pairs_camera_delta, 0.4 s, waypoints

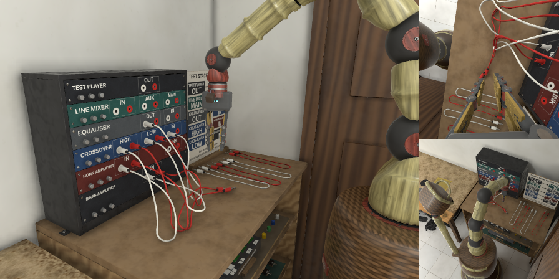R 23 16 969, -2 97 24, -97 -8 24, 25. Base. Camera 461, 0 -96 -27

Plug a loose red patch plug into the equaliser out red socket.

position x=+19 y=+96 z=+33 rotation rx=-3.4 ry=+19.7 rz=+6.8 | base forward=+0 left=+0 turn_left=+0.0
